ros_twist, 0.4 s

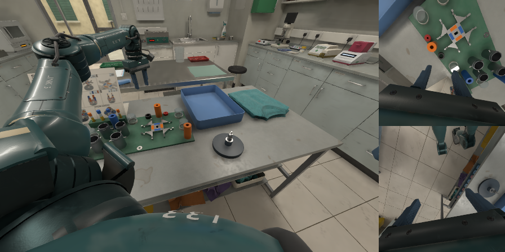R 370 -190 332, 0 0 -100, 0 100 0, 110. L 473 608 228, -1 0 -100, -100 -2 1, 50. Base. Head 35 41. Camera 98 49 491, 62 43 -66, 57 -82 0

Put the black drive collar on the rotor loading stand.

right_twist: {linear: {x: 0.000, y: 0.000, z: 0.000}, angular: {x: 0.00, y: 0.00, z: 0.00}}
right_gripper: {position: 0.110}
left_twist: {linear: {x: -0.004, y: 0.025, z: -0.195}, angular: {x: 0.00, y: -0.01, z: 0.52}}
left_gripper: {position: 0.050}
cmd_vel: {linear: {x: 0.000, y: 0.000}, angular: {z: 0.000}}
head: {pan: 0.00, tilt: 0.00}
